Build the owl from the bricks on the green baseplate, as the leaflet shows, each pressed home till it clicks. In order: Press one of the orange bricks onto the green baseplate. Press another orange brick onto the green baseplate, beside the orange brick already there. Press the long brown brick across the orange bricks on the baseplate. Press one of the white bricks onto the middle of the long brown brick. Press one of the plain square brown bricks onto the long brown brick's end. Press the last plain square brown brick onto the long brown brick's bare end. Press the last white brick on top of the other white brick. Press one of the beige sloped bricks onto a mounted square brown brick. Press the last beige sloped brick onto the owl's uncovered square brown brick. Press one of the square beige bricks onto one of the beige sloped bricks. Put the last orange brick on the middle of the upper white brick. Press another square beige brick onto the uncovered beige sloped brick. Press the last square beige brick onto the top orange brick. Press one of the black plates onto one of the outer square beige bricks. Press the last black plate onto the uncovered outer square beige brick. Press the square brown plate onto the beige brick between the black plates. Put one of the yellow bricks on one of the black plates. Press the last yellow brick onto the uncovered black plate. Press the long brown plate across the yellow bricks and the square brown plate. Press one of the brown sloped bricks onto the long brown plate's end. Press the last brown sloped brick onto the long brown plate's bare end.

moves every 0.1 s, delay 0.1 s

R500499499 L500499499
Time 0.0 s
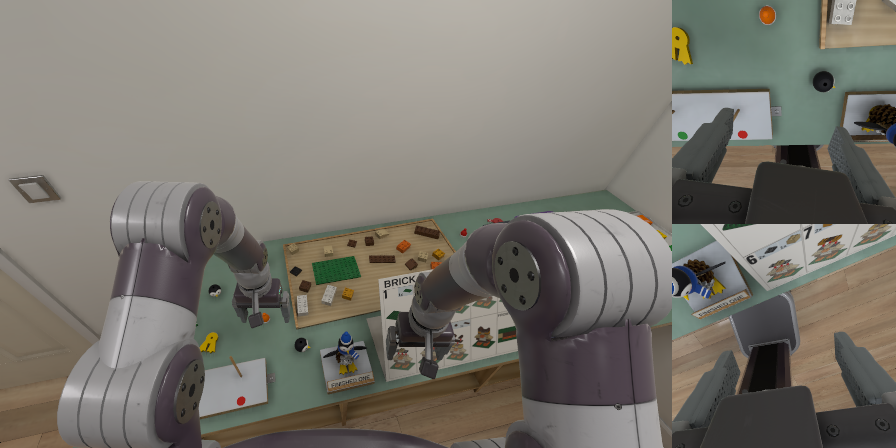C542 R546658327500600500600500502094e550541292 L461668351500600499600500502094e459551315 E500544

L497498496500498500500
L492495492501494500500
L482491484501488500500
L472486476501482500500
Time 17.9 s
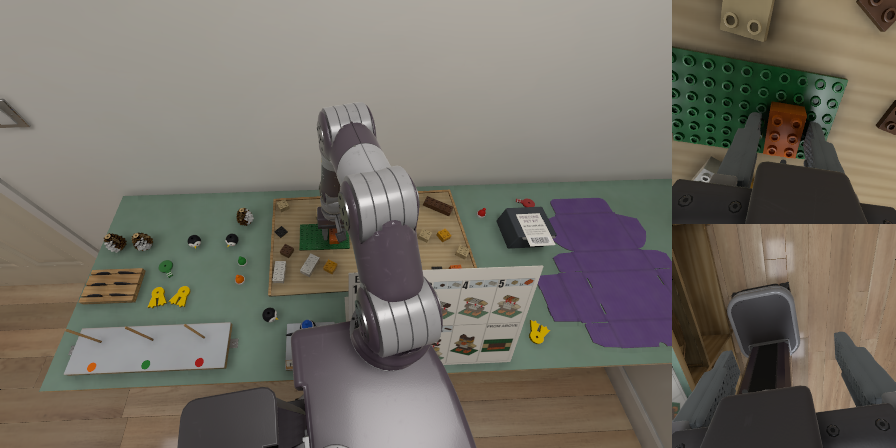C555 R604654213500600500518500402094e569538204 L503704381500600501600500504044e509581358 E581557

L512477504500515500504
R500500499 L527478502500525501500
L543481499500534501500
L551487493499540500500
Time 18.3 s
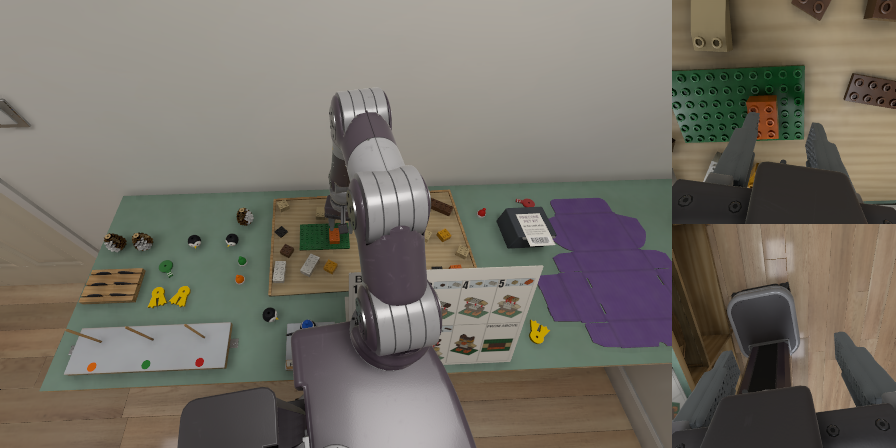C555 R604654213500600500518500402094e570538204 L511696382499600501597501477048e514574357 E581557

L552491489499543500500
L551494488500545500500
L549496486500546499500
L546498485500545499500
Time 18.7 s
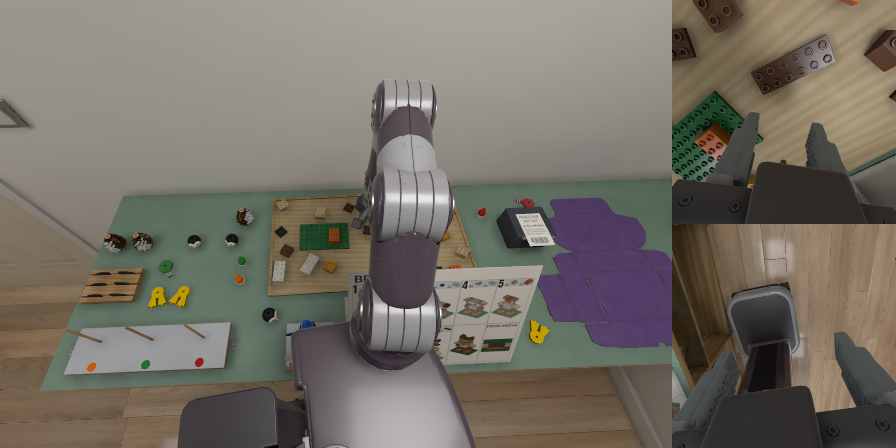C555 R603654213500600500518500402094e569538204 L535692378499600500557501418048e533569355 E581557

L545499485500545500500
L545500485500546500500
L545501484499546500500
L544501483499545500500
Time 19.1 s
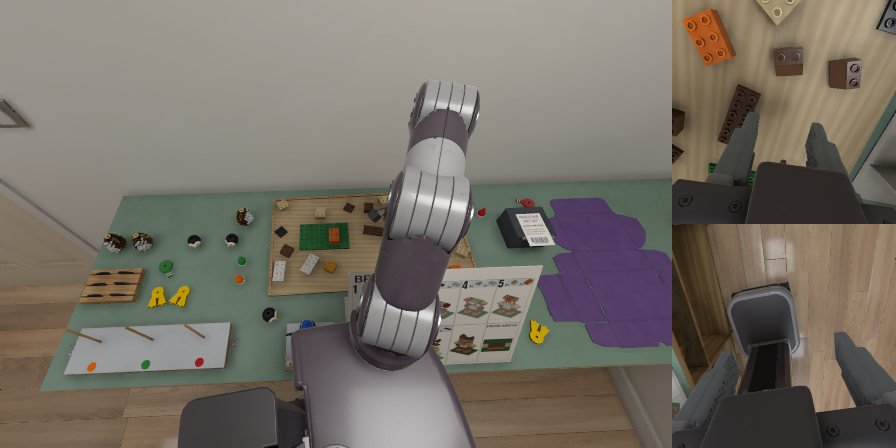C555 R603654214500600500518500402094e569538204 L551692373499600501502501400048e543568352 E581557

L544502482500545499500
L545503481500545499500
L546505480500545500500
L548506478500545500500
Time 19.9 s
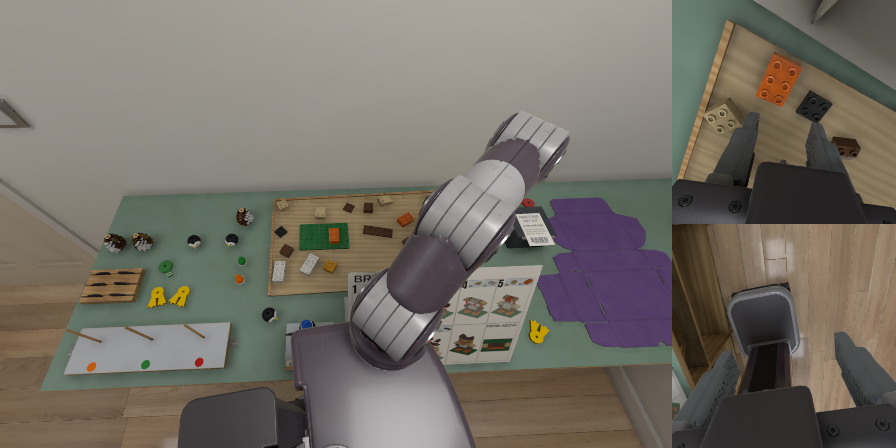C555 R603654214500600500518500402094e569538204 L591699355499600501403499474048e575575338 E581557

L512511483499515499500
L503506491
hold
L499500499500500500500
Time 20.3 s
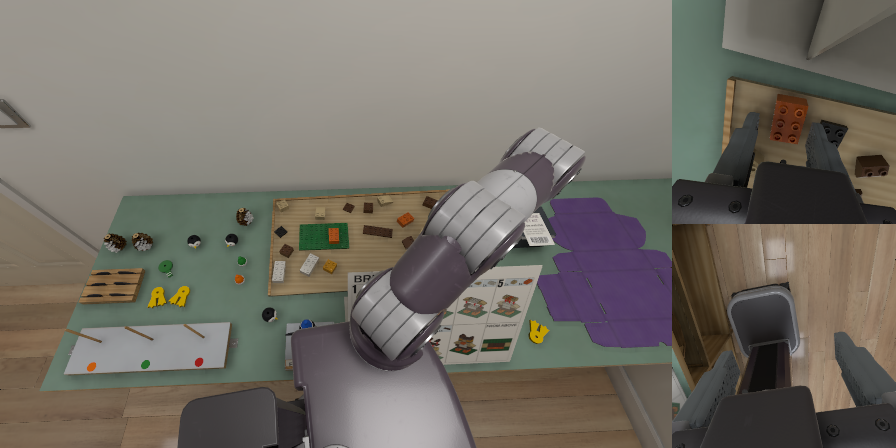C555 R603654214500600500518500402094e569538204 L595702351500600500401500488048e578578336 E581557

hold
hold
L498501500
L496504500
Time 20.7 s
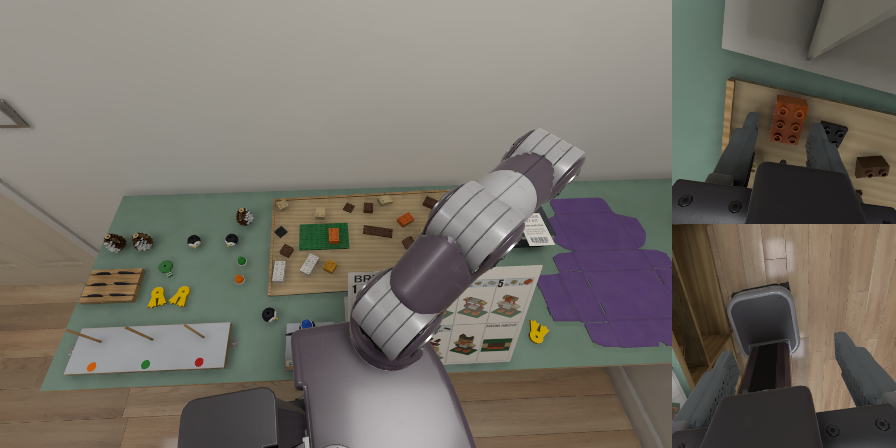C555 R603654214500600500518500402094e569538204 L595702351500600500401500488048e578578337 E581557

L496507500
L498509500
L499510500
L499509499501500499496
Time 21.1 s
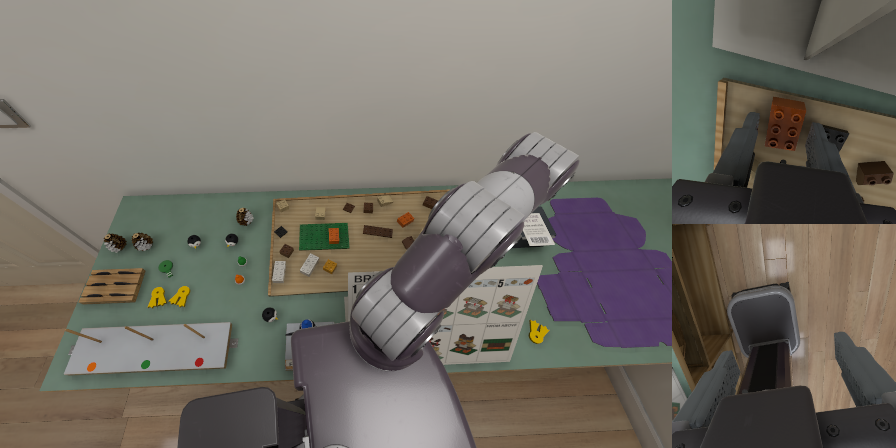C555 R603654214500600500518500402094e569538204 L594706351499600500401499488048e579582338 E581557

L499505499
L499502499500500500500
hold
hold
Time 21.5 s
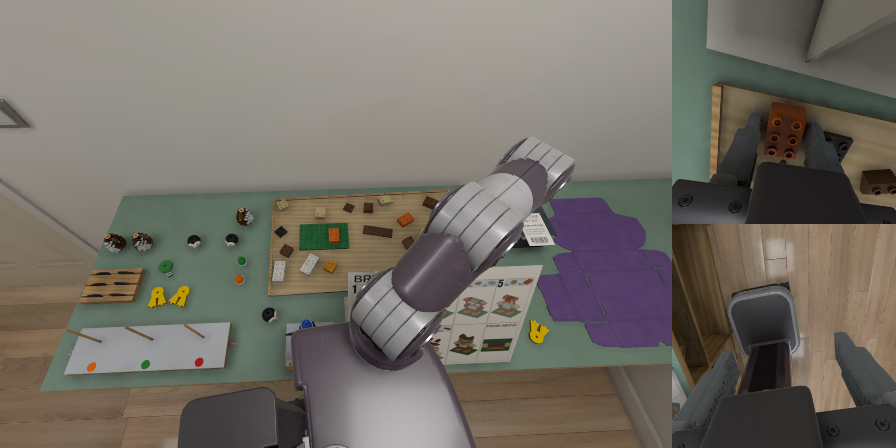C555 R603654214500600500518500402094e569538204 L594708351500600500401500488044e579583338 E581557

hold
L499499499500500500477
hold
hold
hold
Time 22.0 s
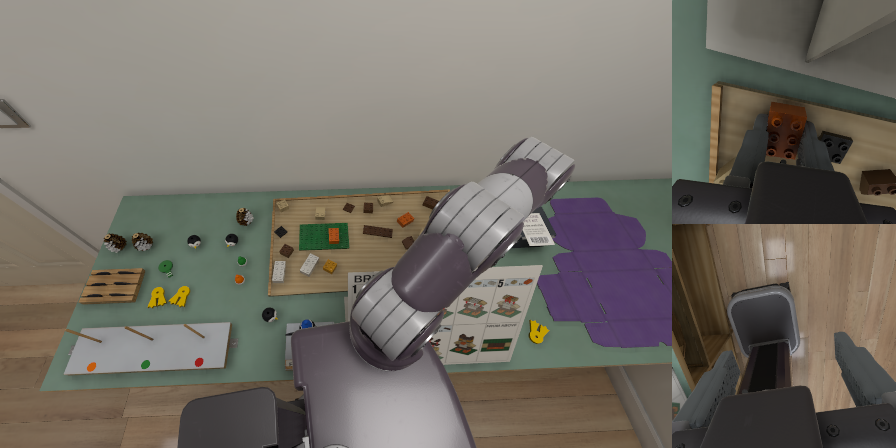C555 R603654214500600500518500402094e569538204 L594708351500600500401500488031e579584338 E581557

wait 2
L500493500500499500500
L498485503500496500500
L490476509500489500500
L480471516500481500500
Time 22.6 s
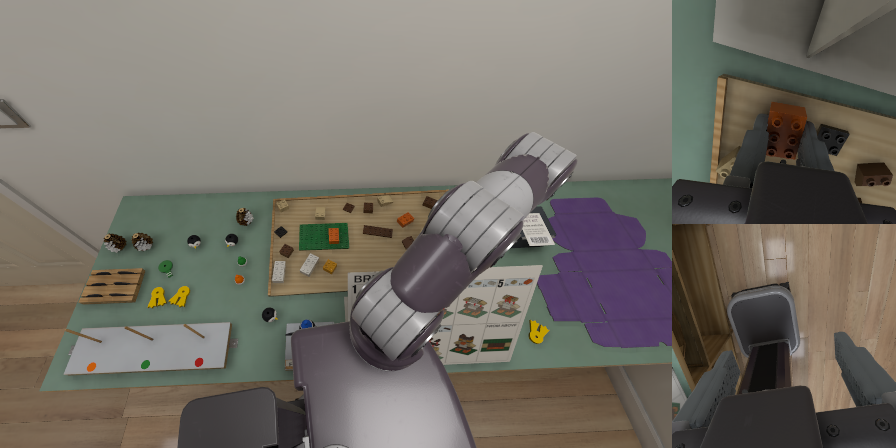C555 R603655214500600500518500402094e568538204 L593704352500600500401500483031e578581338 E581557

L467472521500473500500
L457478523500467500500
L451484522500463500500
Re499500500 L447488520500460501500e465487519
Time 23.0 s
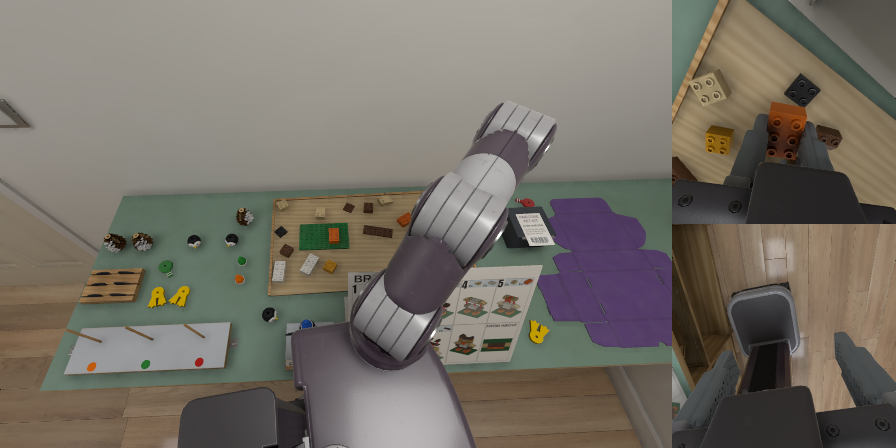C555 R603654214500600500518500402094e569538204 L576693362501600500421501439031e563569344 E581557

L446491518500458501500
L447494517500456500500
L448497515500456500500
L448498515500456501500
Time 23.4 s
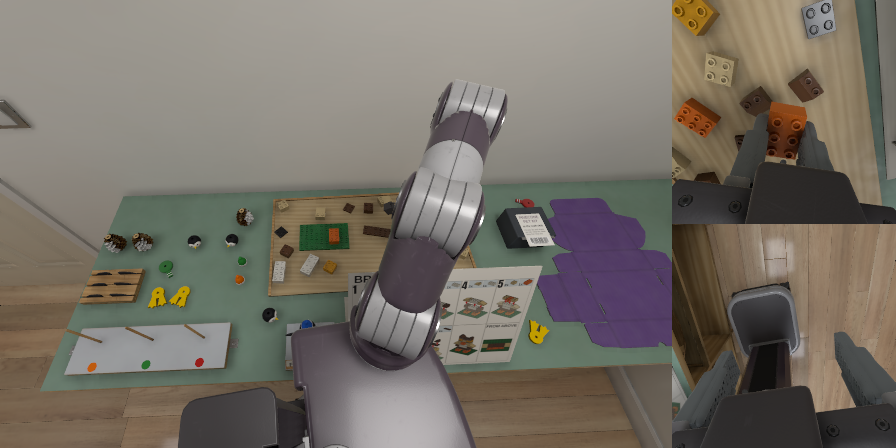C555 R603655214500600500518500402094e569538204 L554691369501600500473500404031e547567350 E581557

L449498514500456501500
L449499513500456501500
L448501513500456500500
L447502513500456500500
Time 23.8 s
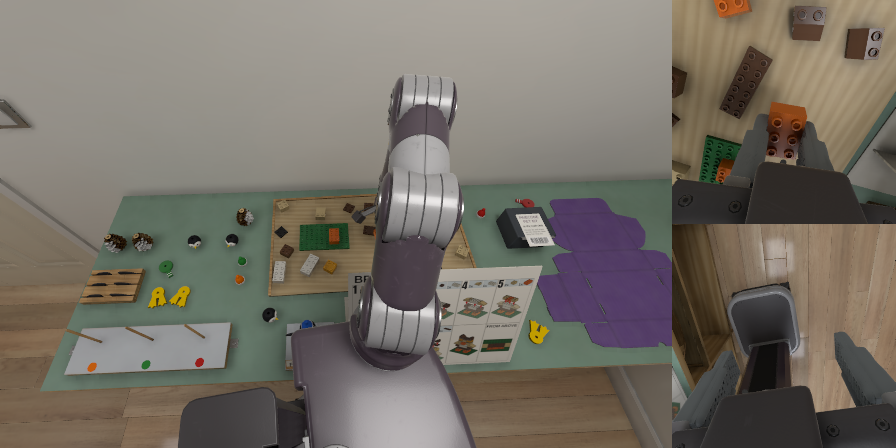C555 R603655214500600500518500402094e569538204 L536691374501600500529500404031e535566353 E581557

L447503511500457501500
L445504511500456501500
L445506510500458501500
L444508509500459500500
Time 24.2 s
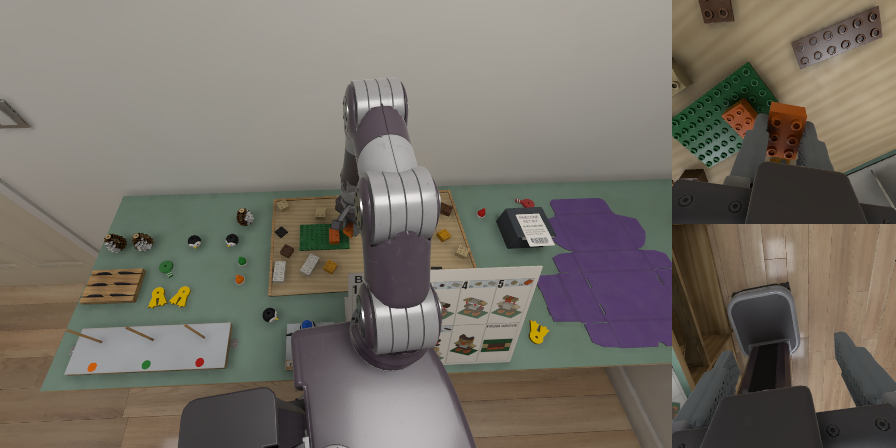C555 R603655213500600500518500402094e569538204 L511693380501600500584499446031e514570355 E581557

L445511506500462500500
L448513503500466501500
L460515497500474501500
L474516494501481501500
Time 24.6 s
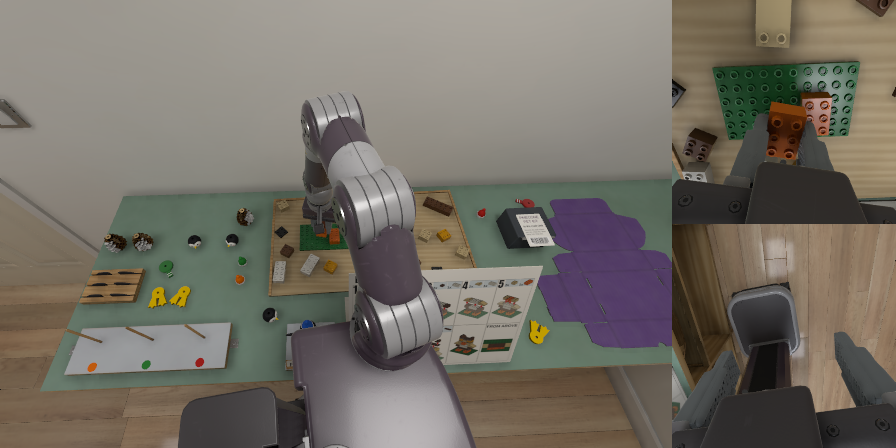C555 R603655213500600500518500402094e569538204 L492698381501600500599499488031e503575355 E581557

L488515495501488501500
L497513497500492501500
L500508499
hold
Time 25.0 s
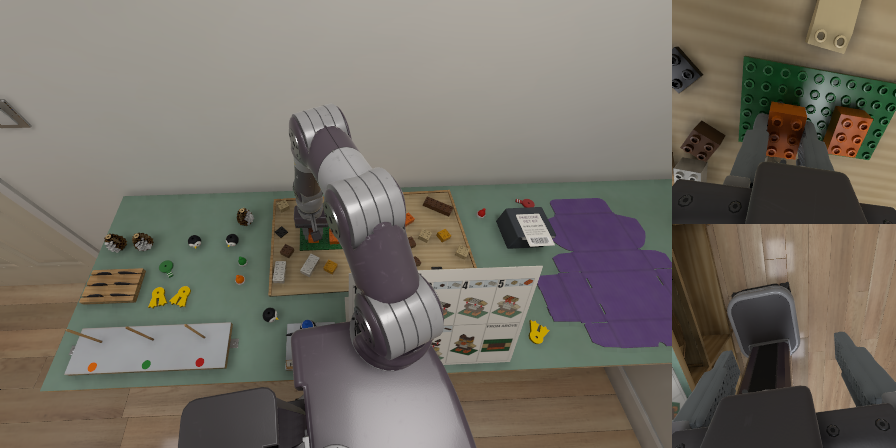C555 R603655213500600500518500402094e569538204 L487704380500600500600500505031e497581355 E581557

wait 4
L501499499
hold
L501499499
hold
hold
L501504499
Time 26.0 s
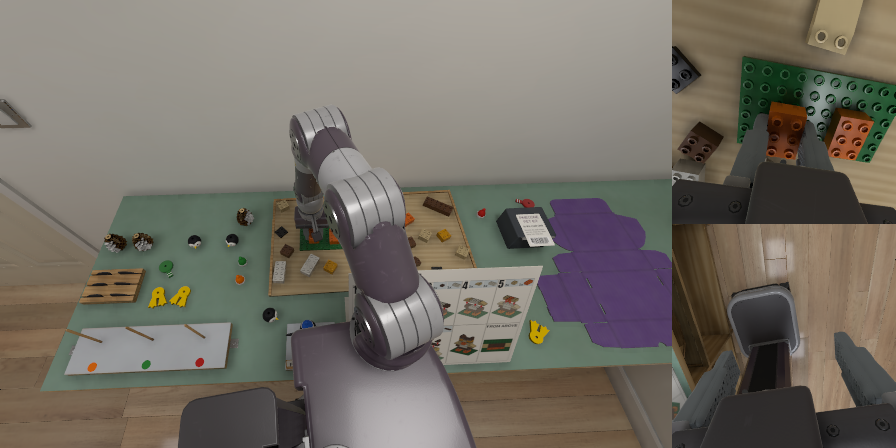C555 R603655213500600500518500402094e569538204 L487704380500600500600500505031e497582356 E581557

L501507499
L501505501
L501501503
L500501500
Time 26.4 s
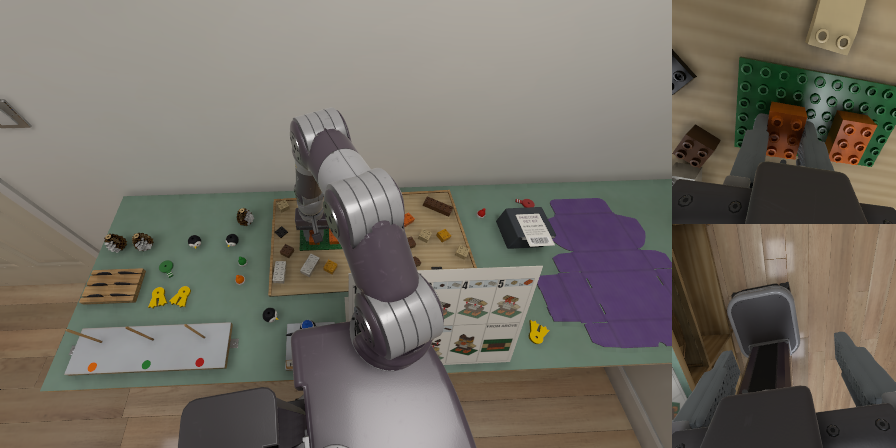C555 R603655214500600500518500402094e569538204 L487706380500600500600500505031e498584357 E581557

L498500498
L500500498
L503500499
L503503499
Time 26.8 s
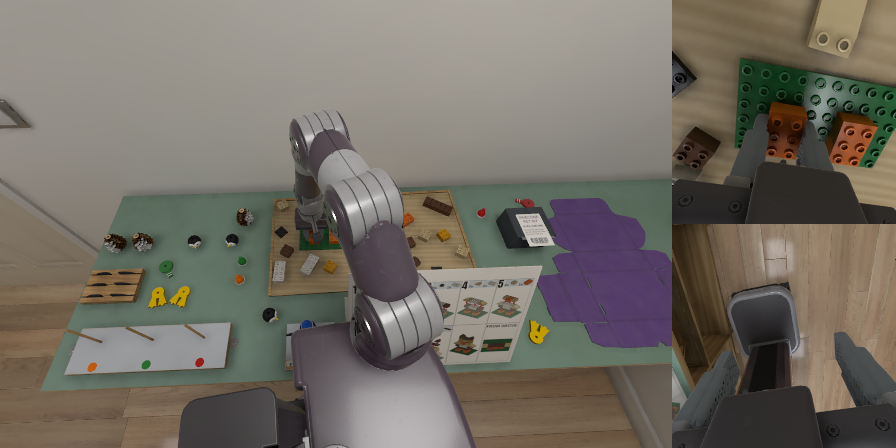C555 R603655214500600500518500402094e569538204 L487706380500600500600500505031e498584356 E581557

L500506499
L500509499
L500510499
L500509499
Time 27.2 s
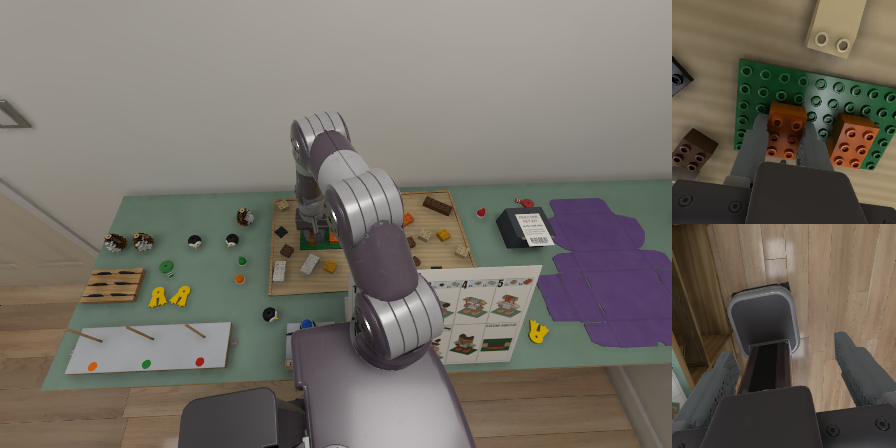C555 R603655214500600500518500402094e569538205 L487707381500600500600500505031e497585357 E581557

hold
hold
L500505499
L501501499
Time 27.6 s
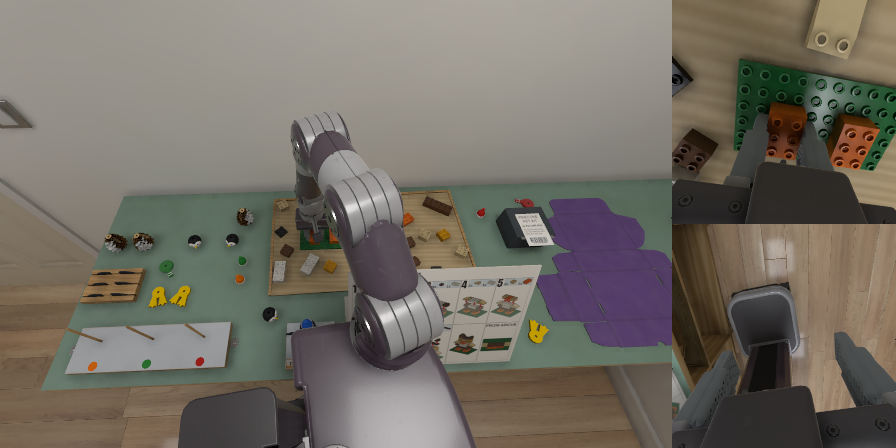C555 R603655214500600500518500402094e569538205 L487707381500600500600500505031e497585357 E581557

L501500499
L501500499500500500513
hold
hold
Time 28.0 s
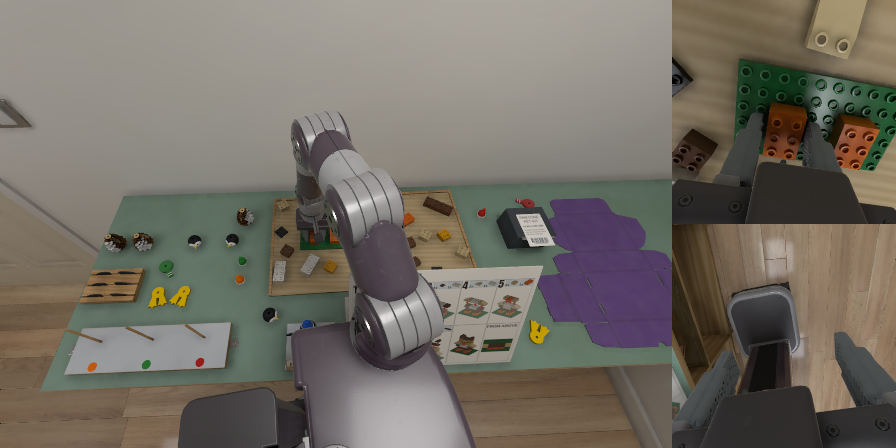C555 R603655214500600500518500402094e569538204 L488707380500600500600500505044e498585357 E581557

hold
L500497499
L500491499
L501484499
L504474500
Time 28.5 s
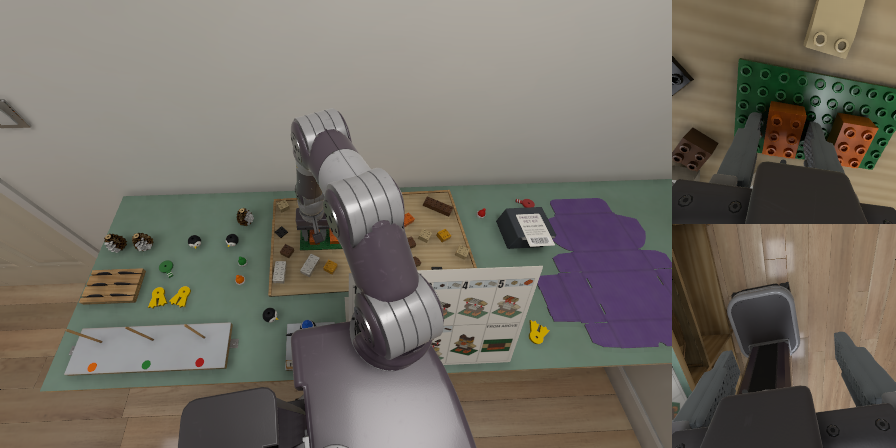C555 R603655213500600500518500402094e569538204 L488706380500600500600500505044e498584356 E581557

L510467503500500500504
L525468507
L540474511500499500500
L550481514500494499500
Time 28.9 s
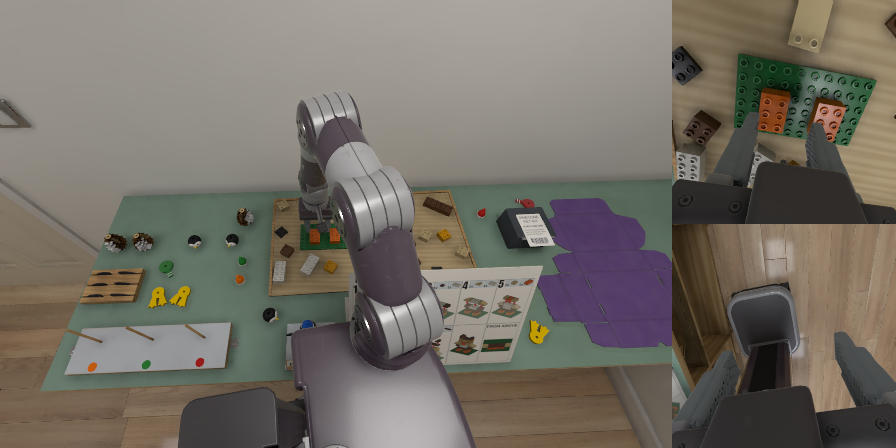C555 R604655213500600500518500402094e569538204 L493694382500600500600500505048e503573354 E581557

L554487515500487499500
L556493516500482499500
L555496516500479499500
L556498516500476499500
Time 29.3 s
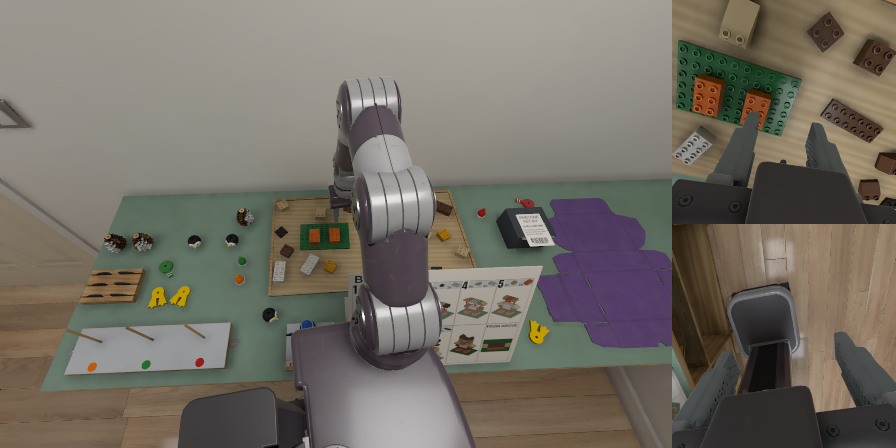C555 R603655213500600500518500402094e569538204 L514688388499600500598501522048e518569356 E581557

L555500516500474499500
L556502516500473498500
L556504515501473498500
L555505515501474499500
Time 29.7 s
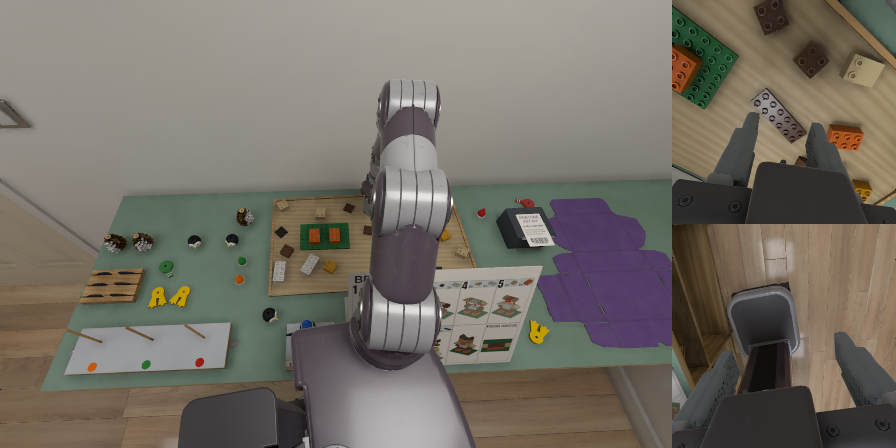C555 R603655213500600500518500402094e569538204 L540689396499600500580501560048e537573359 E581557

L555506516500475499500
L555507516500478499500
L555509515500481499500
L555510515501488499500
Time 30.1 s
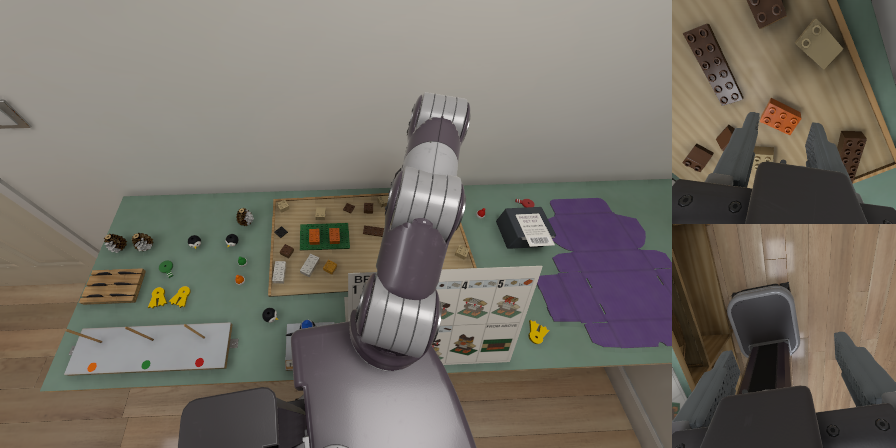C555 R603655213500600500518500402094e569538204 L560691403499600499558501581048e547580360 E581557

L553512515501495499500
L549514514
L544516512
L531515508
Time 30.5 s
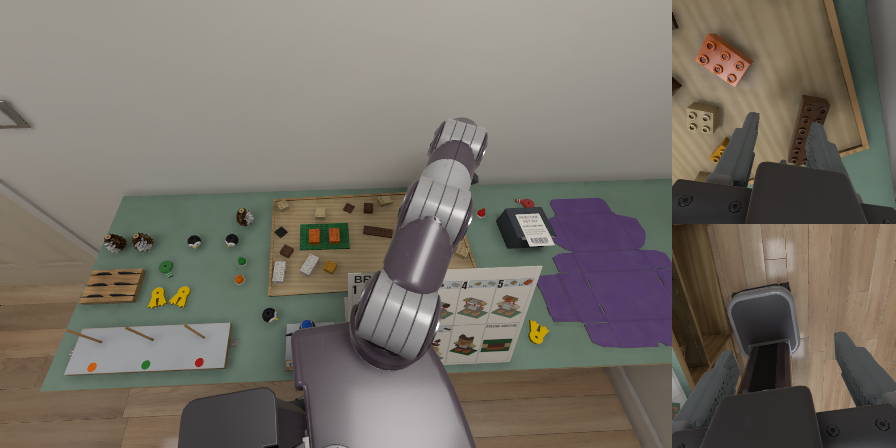C555 R603655213500600500518500402094e569538204 L582696409499600499549501587048e559595361 E581557

L517513504501500498500
L506507502
hold
hold
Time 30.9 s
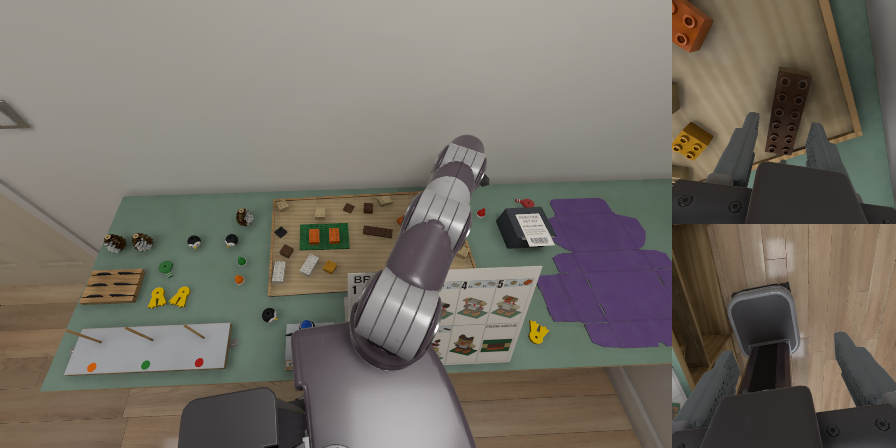C555 R603655213500600500518500402094e568538204 L591702412500600500549500587048e563607360 E581557

L500499499
L500501499
L499507500
L497513501
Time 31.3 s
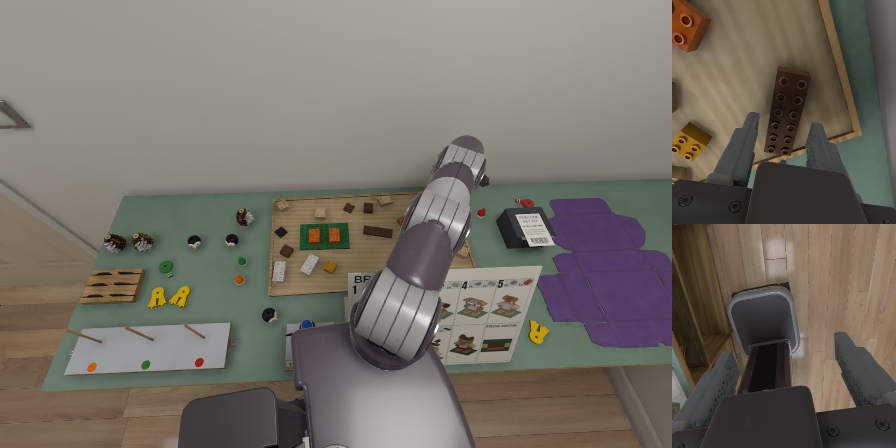C555 R603655213500600500518500402094e569538204 L591702412500600500549500587048e563607361 E581557

L497514501
L499511500500500500496
L500506499
L500502499
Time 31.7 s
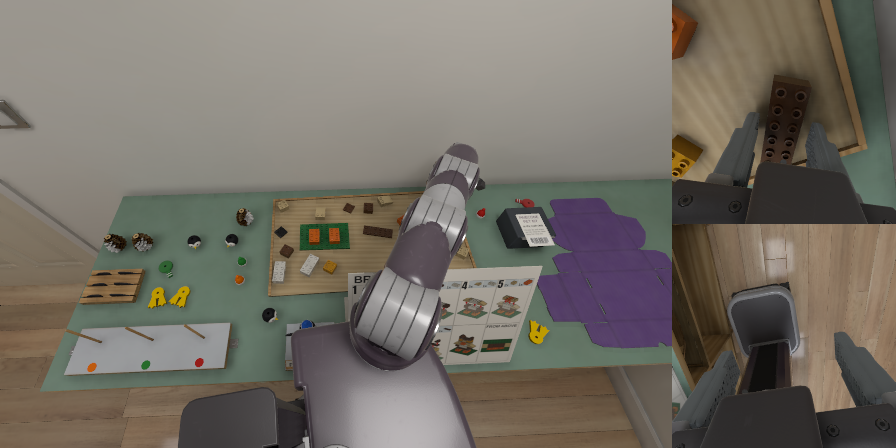C555 R603655213500600500518500402094e569538204 L591708413500600500549500587044e563615360 E581557

hold
hold
L499499499501500500477
hold
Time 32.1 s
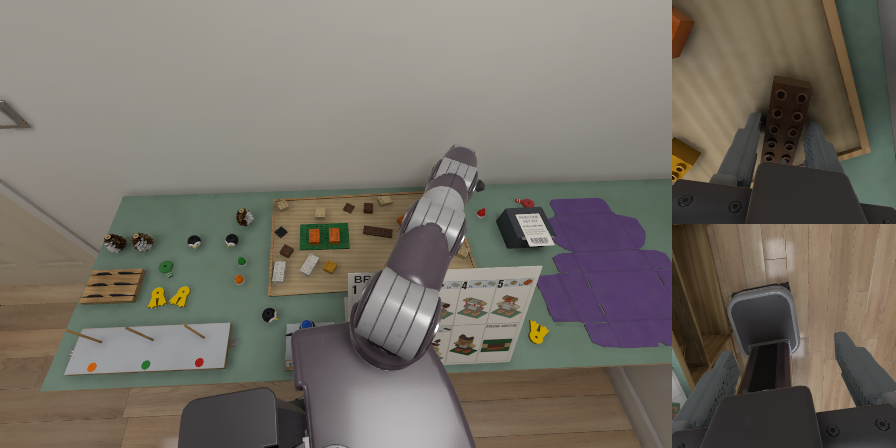C555 R603655213500600500518500402094e569538204 L591709413500600500549500587044e563616360 E581557

L499499499500500500500
hold
hold
hold
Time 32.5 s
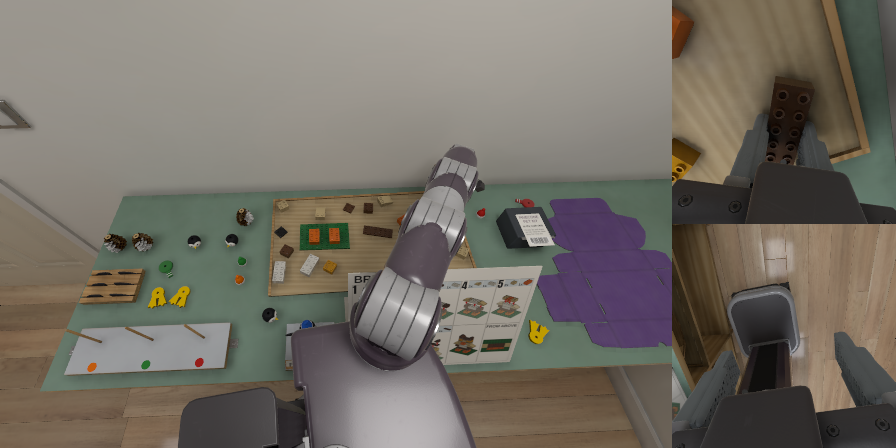C555 R603655213500600500518500402094e569538204 L591709413500600500549500587031e563616360 E581557

L499492498
L496485498500499500500
L485479495500497500500
L472477491500496500500
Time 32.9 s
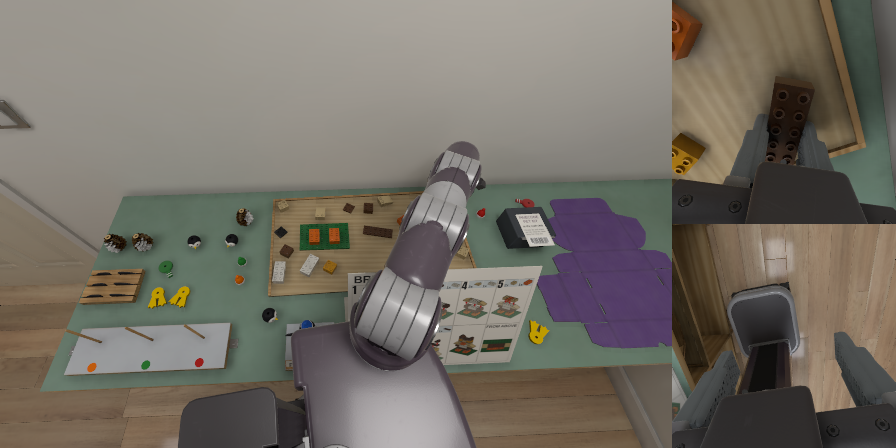C555 R603655213500600500518500402094e568538204 L590705413500600500548500588031e563611361 E581557

L460478487500495500500
L452482484499493500500
L448487483499492501500
L447490483499491501500
